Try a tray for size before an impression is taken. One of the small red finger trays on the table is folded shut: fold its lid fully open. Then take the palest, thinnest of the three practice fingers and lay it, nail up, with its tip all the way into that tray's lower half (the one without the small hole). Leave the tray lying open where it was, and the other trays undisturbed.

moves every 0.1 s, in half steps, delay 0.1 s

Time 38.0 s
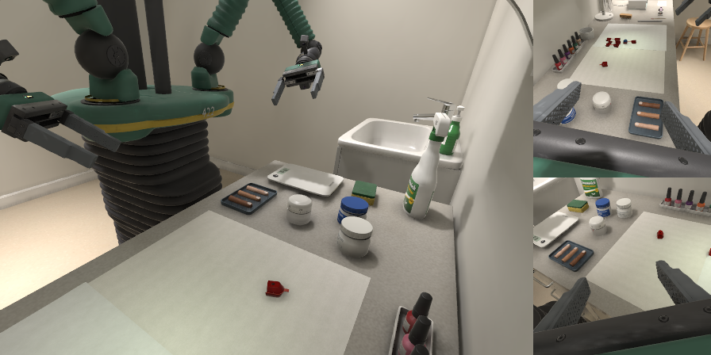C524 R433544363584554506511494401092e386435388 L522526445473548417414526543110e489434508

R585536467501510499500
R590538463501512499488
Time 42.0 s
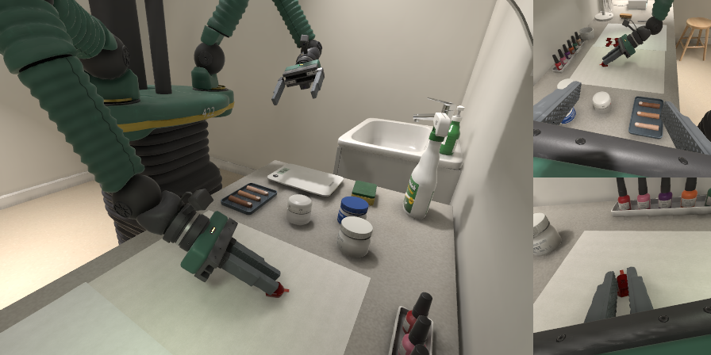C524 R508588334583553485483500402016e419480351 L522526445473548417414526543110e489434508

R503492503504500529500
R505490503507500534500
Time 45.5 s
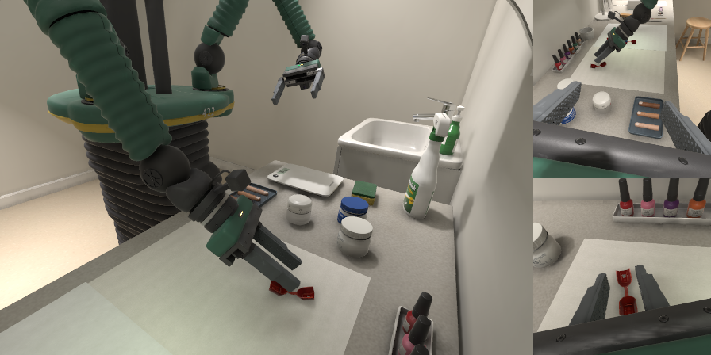C524 R517582333579559486483500402038e426473355 L522526445473548417414526543110e488434508

R506494500499500490500
hold
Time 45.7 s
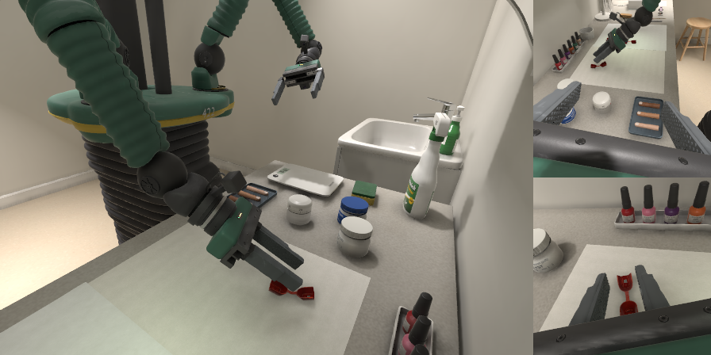C524 R518581333581556486483500402038e425475354 L522526445473548417414526543110e488434508

hold
hold
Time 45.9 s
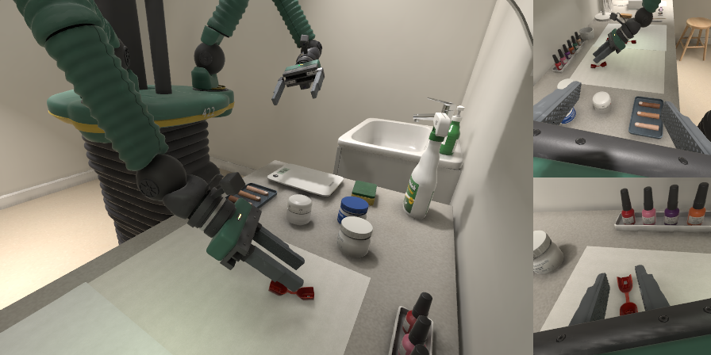C524 R518582333582556486483500402038e425475354 L522526445473548417414526543110e489434508

hold
hold
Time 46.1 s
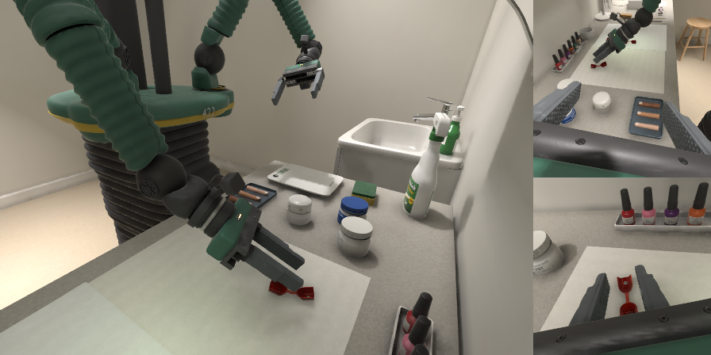C524 R518582333582556486483500402038e425475354 L522526445473548417414526543110e489434508

hold
hold
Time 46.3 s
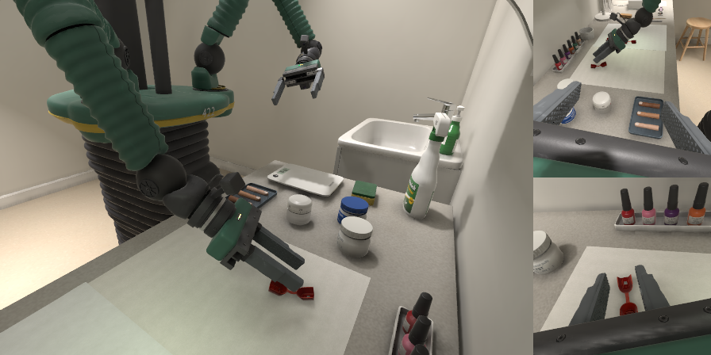C524 R518582333582556486483500402038e425475354 L522526445473548417414526543110e489434508

R516502499498502494497
R530510497496504490496
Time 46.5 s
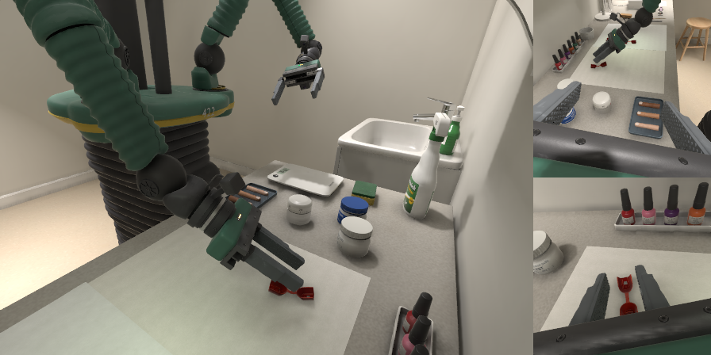C524 R519582332582554485482500402036e426476354 L522526445473548417414526543110e489434508

R530518497498504491500
R523520496499504493497
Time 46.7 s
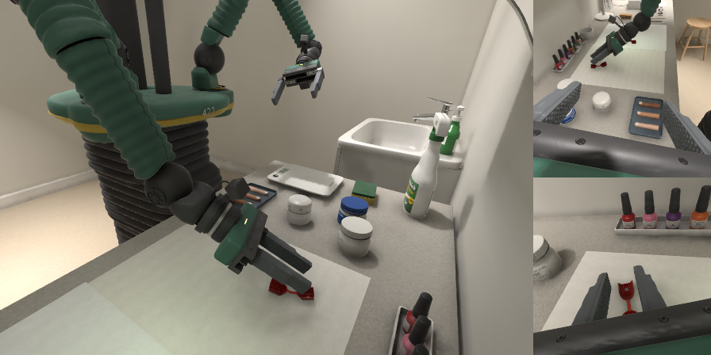C524 R523584332584552483481500402034e428480353 L522526445473548417414526543110e488434508

R514520498
R506518500
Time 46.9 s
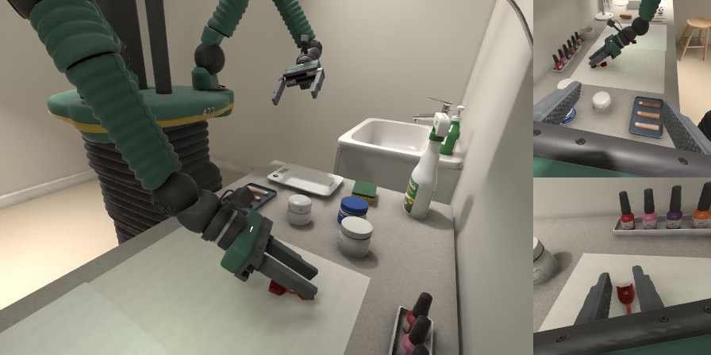C524 R524587331585550483480500402031e430484353 L522526445473548417414526543110e488434508

R501510501
hold
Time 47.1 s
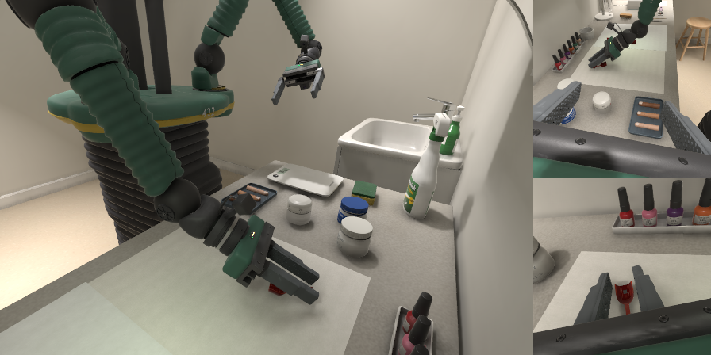C524 R525589331585550483480500402031e430485352 L522526445473548417414526543110e488434508

hold
R500494503500500500497
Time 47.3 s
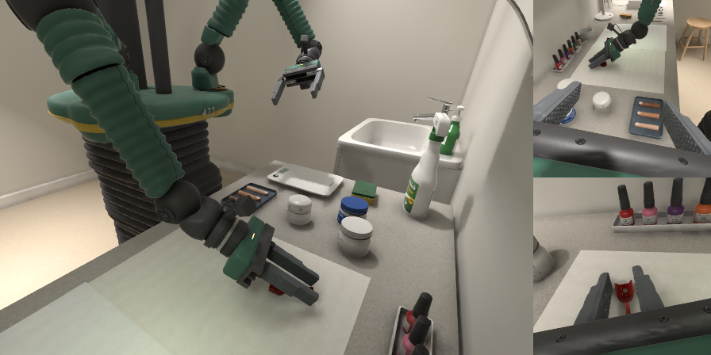C524 R525589331585550483480500402031e431485352 L522526445473548417414526543110e488434508

R499494501500500500496
R499496501
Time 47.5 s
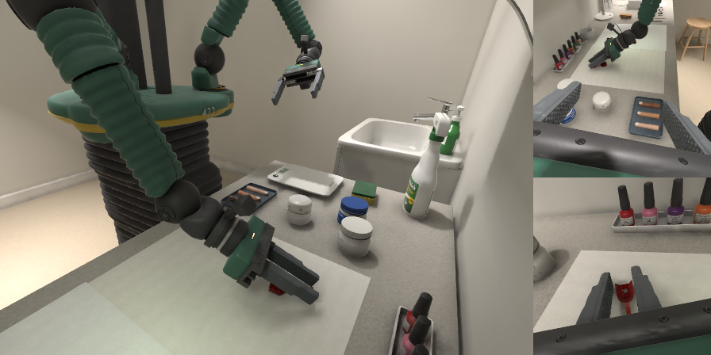C524 R525588331585550483480500402027e430485353 L522526445473548417414526543110e488434508

R499498501500500500497
hold
